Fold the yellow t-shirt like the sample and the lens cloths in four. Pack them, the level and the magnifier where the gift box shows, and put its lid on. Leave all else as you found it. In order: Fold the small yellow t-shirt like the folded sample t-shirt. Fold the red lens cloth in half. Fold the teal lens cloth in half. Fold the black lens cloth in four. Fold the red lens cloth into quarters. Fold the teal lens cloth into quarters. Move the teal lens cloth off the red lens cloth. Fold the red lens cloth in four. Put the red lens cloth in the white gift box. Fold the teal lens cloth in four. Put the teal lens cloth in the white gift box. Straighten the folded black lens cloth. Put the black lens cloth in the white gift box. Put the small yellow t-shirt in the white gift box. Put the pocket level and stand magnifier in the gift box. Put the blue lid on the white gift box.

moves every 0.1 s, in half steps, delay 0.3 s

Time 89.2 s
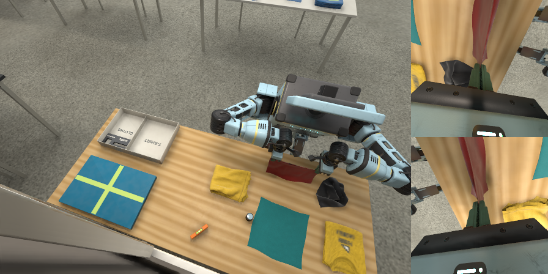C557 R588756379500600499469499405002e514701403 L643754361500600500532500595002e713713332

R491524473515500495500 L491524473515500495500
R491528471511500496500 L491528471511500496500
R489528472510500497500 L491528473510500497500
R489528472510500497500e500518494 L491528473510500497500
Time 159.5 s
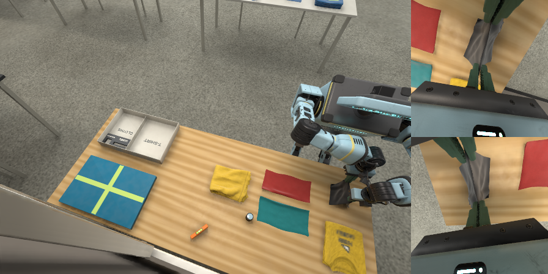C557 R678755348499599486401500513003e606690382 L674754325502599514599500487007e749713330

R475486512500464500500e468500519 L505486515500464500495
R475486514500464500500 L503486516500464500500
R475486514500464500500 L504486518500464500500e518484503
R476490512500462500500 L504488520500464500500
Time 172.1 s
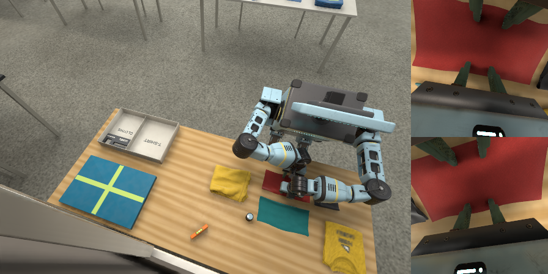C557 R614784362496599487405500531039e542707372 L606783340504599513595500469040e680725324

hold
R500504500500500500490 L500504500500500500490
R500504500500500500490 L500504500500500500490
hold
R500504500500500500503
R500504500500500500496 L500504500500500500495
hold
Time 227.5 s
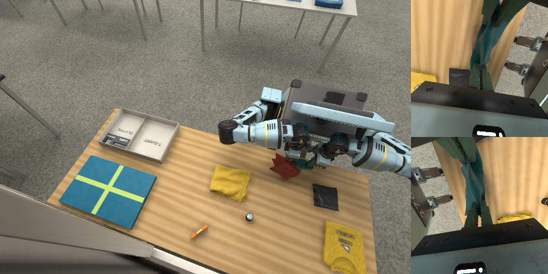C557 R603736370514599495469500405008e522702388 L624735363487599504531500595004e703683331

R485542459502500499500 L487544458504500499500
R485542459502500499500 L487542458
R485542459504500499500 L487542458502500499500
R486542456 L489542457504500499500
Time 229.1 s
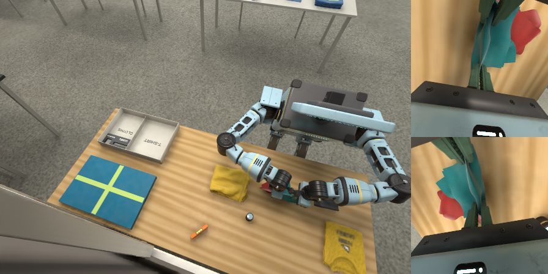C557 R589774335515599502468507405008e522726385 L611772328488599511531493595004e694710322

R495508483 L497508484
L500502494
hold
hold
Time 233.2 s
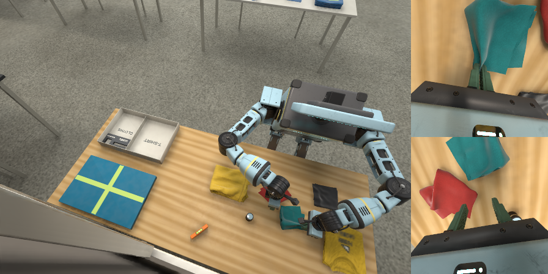C557 R582766322513599495468499405055e524721383 L618780296487599504531500595004e697716321

hold
hold
L497510499500500500514
L496510495500500500516
L495508491
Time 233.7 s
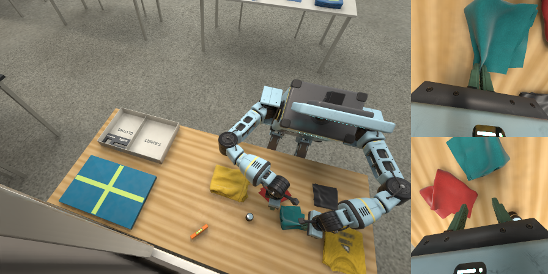C557 R582766322513599495468499405055e524721383 L619781296487599504531500595004e697717321

L497500490500500500510
L497500490
L496500489500500500509
L496502489
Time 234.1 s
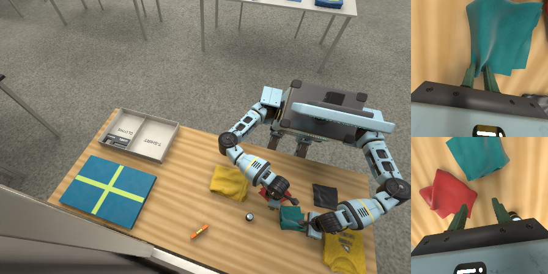C557 R581766322513599495468499405055e524721383 L618782294487599504531500595027e696718321

L497502490498500501509
L497500490
L497500490500500500508
L497500490
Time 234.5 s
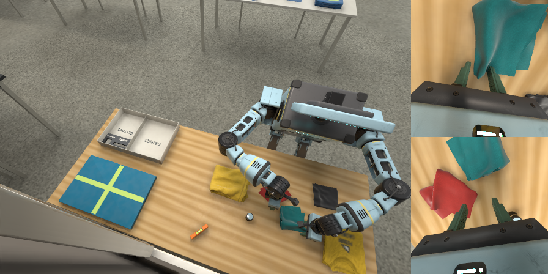C557 R581766322513599495468499405055e524721383 L617782292487599505532500595039e694718321

L498496492
L498476494
L501452497
L514434510e520458502
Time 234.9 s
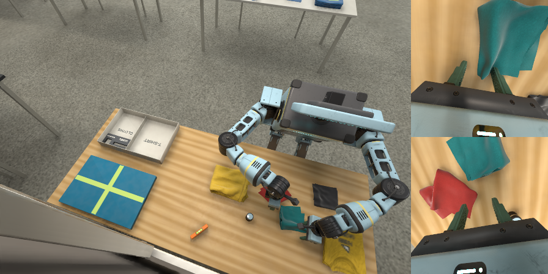C557 R581766322513599495468499405055e524721383 L617782290487599504532500595056e693719321

L525430519500500500503
L519454515
L506486506500500500496
hold
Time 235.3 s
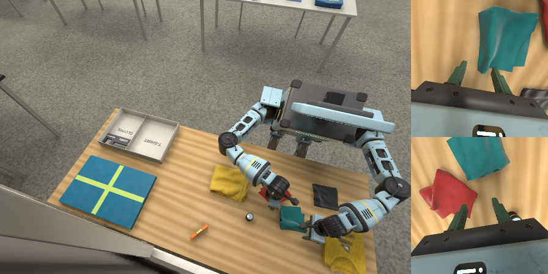C557 R581766322513599495468499405055e524721383 L618773291487599504531500595056e695714322

hold
hold
hold
R500500506500498500497 L496500520500498500497
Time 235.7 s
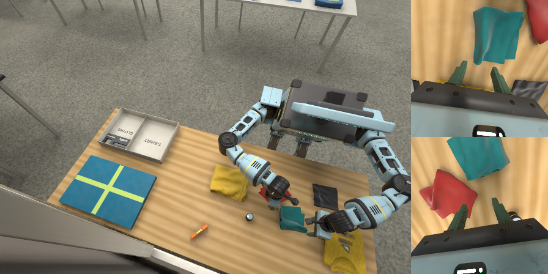C557 R581766322513599495468499405055e524721383 L620767293486599504531500595055e698710322

R501498516500498500490 L491498543500498500490
R503498529500496500500 L486494567500496500494
R503498535500494500494 L481492586500496500495e503480503
R503498537 L477492593500496500500e497474505
R504498539500496500494 L478492595502494499493
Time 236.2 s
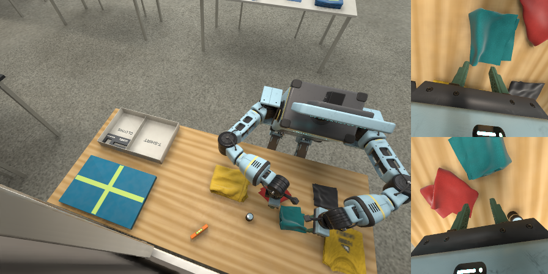C557 R582766324513599495469499405045e523721384 L619767297486599504531500595045e699710322

R504498539502494499500 L478492595502494499500
R505500542502494499500 L478494595502496499500
R505510555500494500500 L477506593502496499500e470486505
R504518572500494500495 L477516591500494500496e466484506
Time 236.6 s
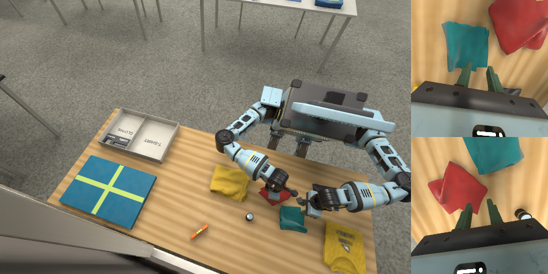C557 R583766333513599495473499404033e519722388 L614765320487599503526500597033e698705323

R502522579503494501500 L476520589500494500500
R501522577 L476520589500496500500
R501520563500496500500 L481518571502496499500
R502514546e484500524 L487512550
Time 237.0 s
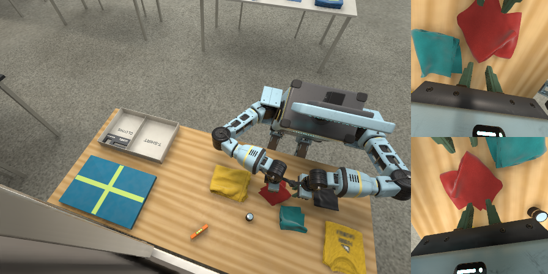C557 R583767344514599496477499403028e515723393 L610767338487599503523500597029e693702324

R502506525502498499500 L494506527
L498502507501500502503
hold
L500500500500500500496
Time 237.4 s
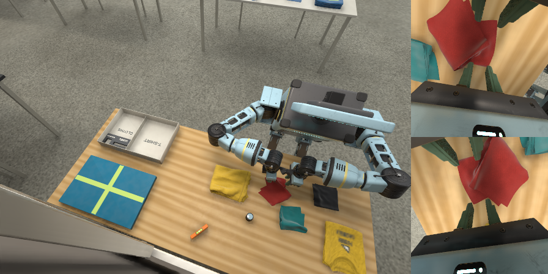C557 R584772358513599496480499402028e510725400 L606770354487599503520500598029e684702325

hold
hold
hold
R500510500499498498503 L500508500501498502500
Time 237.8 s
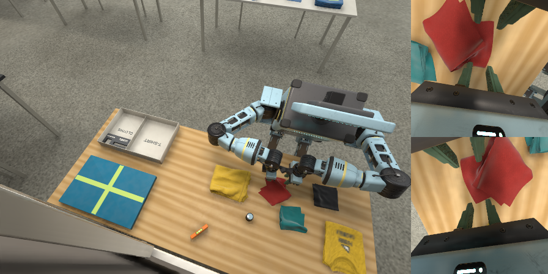C557 R584772359514599497480500402028e510724400 L606771355487599503520500598027e684702325

R501520502 L499518504501498504500
R501530504499498496495 L499530509502496506503
R502536506498496494500 L499536509500496506500e497510499
R502534506498496494500 L500530506499496504496e499508498
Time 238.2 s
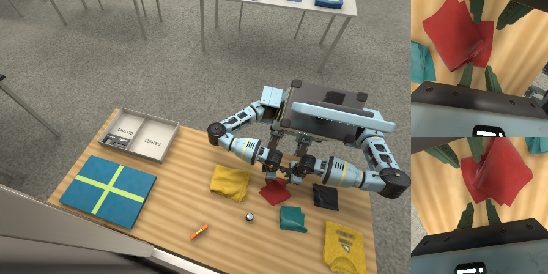C557 R584773359514599497481500402031e510726400 L605772355486599503519500598027e684703325

R501524504499498496500 L500520506501498504500e503508497
R501512502499498498500 L499512503e501510497
hold
L500500500
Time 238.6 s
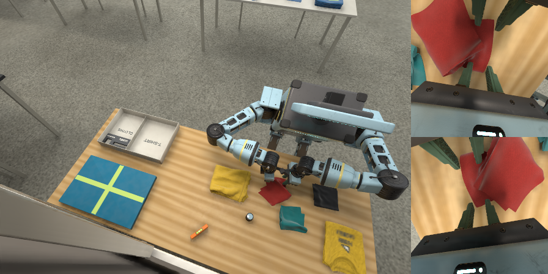C557 R584779360518598497483500401026e509729402 L605778356482598503516500599027e684705325

hold
hold
hold
R499506496 L499506498
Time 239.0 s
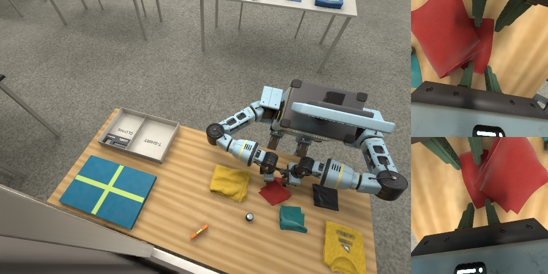C557 R584781360519598497484500401026e509730403 L605780357481598503516500599026e684706324

R498514494 L499512496
R498518494500502500500 L499516496498500501500
R499516496 L501516496
R499508498 L501510497
hold
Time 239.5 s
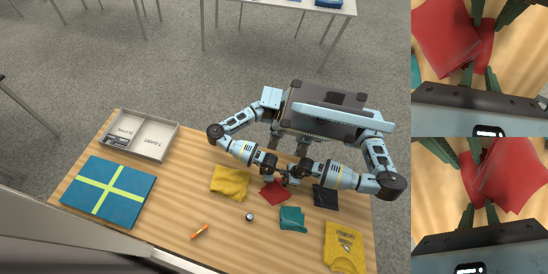C557 R584783359519598497484500401026e509731403 L605781356481598503516500599026e684707324

hold
hold
R499502498499500498492 L499502498500498500492
L499502496
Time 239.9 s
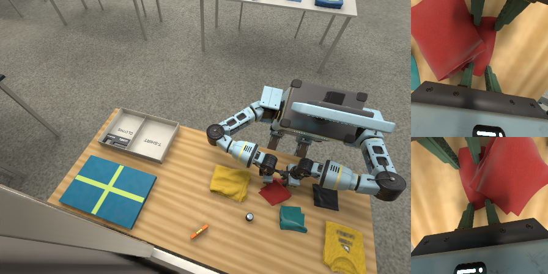C557 R584784359519598497483500401026e509732403 L605783356481598503516501599026e684708324

R499502496500500500492 L499502496500500500490
R500502494 L501502496
R500502494500500500497 L500504494500500500494
R500502494 L498504494
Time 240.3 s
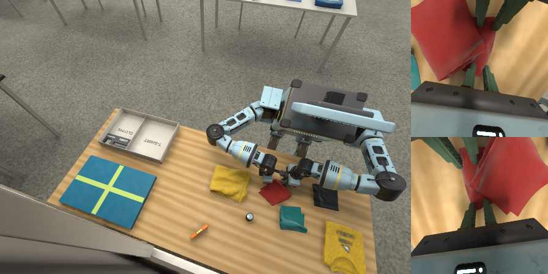C557 R584784359519598497484500401013e509732403 L605783355481598502515501599016e684708324

R498502494500500500497 L498504494500500500497
R498502494 L499504492
R500502494500500500495 L499504492
R500502494 L498504494500500500495
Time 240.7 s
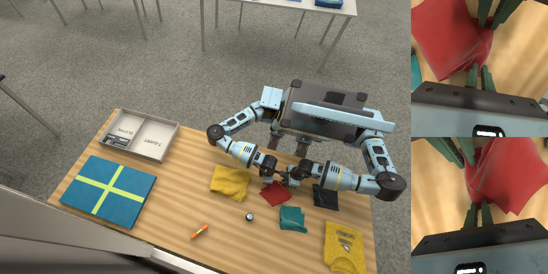C557 R584784358519598497484500401004e509732403 L605782354481598502516501599005e684708324

R498502494 L498504494
hold
hold
hold
